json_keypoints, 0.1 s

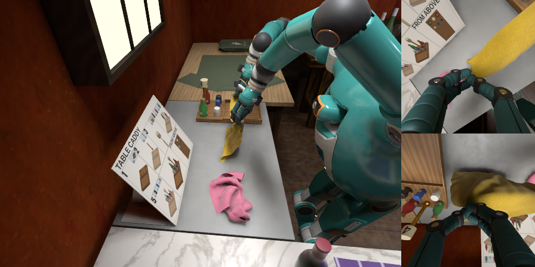R 446 -200 222, 34 4 -94, -14 99 -1, 0, tips 0 -5 146, 12 4 147, -12 5 146. L 447 -17 212, 35 -4 -94, -66 -72 -21, 0, tips 0 6 144, 12 -3 147, -12 -1 145. Base. Camera 484 719 711, 11 -78 -61, -99 -11 -4
{"right": {"points": [405.2, -205.2, 334.6, 447.8, -210.2, 222.1, 445.0, -190.4, 221.9], "thumb": [0.0, -4.9, 145.6], "index": [11.5, 3.7, 146.7], "middle": [-11.5, 5.3, 146.1]}, "left": {"points": [405.5, -12.3, 325.0, 440.4, -24.5, 210.3, 453.6, -10.1, 214.6], "thumb": [0.0, 6.2, 144.3], "index": [11.5, -3.0, 146.5], "middle": [-11.5, -1.4, 145.4]}, "base": [0.0, 0.0, 0.000]}

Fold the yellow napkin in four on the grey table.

{"right": {"points": [403.1, -205.2, 330.9, 444.9, -210.4, 218.1, 442.1, -190.6, 217.9], "thumb": [0.0, 10.7, 137.3], "index": [11.5, -7.5, 141.3], "middle": [-11.5, -6.5, 140.7]}, "left": {"points": [404.2, -11.9, 322.2, 438.2, -23.9, 207.4, 451.4, -9.5, 211.5], "thumb": [0.0, -6.3, 138.2], "index": [11.5, 7.9, 141.2], "middle": [-11.5, 7.6, 141.0]}}
